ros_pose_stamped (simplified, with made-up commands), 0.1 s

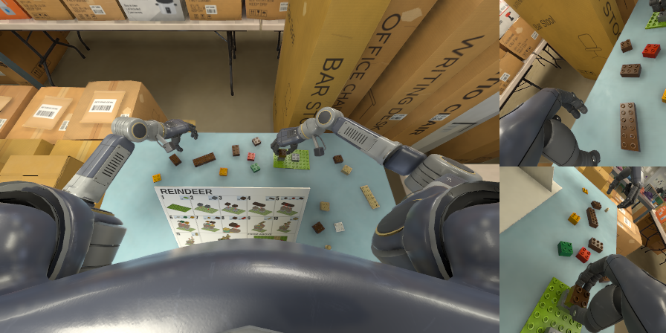R 455 -139 841, -1 1 -100, 8 100 1, 26, tips 15 26 124, 24 67 125, 7 67 125, -10 42 56, -22 42 51. L 473 251 891, 0 -1 -100, -82 58 -1, 60, tips 15 -9 124, 24 -84 126, 6 -84 125, -10 -40 66, -22 -39 59. Base. Head 0 66. Camera 93 0 1509, 40 0 -91, 0 -100 0
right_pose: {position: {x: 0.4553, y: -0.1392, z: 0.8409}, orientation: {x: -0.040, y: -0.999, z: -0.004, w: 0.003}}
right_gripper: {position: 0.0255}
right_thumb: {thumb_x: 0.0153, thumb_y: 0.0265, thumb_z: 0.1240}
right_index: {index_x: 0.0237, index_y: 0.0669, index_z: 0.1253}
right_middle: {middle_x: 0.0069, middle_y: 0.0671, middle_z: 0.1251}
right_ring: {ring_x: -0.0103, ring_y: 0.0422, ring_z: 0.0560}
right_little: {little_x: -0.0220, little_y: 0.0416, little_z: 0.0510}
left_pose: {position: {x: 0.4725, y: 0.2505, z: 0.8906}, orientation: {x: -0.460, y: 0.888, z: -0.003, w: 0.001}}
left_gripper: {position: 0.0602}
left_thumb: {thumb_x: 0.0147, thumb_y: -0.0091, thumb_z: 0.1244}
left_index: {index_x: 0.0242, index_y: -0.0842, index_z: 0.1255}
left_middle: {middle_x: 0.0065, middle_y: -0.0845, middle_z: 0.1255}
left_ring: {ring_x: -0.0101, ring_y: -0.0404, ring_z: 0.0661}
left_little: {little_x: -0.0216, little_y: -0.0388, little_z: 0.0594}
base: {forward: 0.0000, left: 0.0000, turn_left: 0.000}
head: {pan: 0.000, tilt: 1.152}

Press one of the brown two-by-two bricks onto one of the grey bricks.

right_pose: {position: {x: 0.4552, y: -0.1394, z: 0.8399}, orientation: {x: -0.039, y: -0.999, z: -0.004, w: 0.002}}
right_gripper: {position: 0.0106}
right_thumb: {thumb_x: 0.0183, thumb_y: 0.0571, thumb_z: 0.1128}
right_index: {index_x: 0.0220, index_y: 0.0504, index_z: 0.1203}
right_middle: {middle_x: 0.0058, middle_y: 0.0515, middle_z: 0.1190}
right_ring: {ring_x: -0.0106, ring_y: 0.0424, ring_z: 0.0559}
right_little: {little_x: -0.0214, little_y: 0.0412, little_z: 0.0512}
left_pose: {position: {x: 0.4724, y: 0.2505, z: 0.8906}, orientation: {x: -0.460, y: 0.888, z: -0.003, w: 0.001}}
left_thumb: {thumb_x: 0.0147, thumb_y: -0.0094, thumb_z: 0.1244}
left_index: {index_x: 0.0242, index_y: -0.0837, index_z: 0.1255}
left_middle: {middle_x: 0.0064, middle_y: -0.0843, middle_z: 0.1254}
left_ring: {ring_x: -0.0101, ring_y: -0.0405, ring_z: 0.0655}
left_little: {little_x: -0.0214, little_y: -0.0388, little_z: 0.0595}
base: {forward: 0.0001, left: 0.0000, turn_left: 0.000}
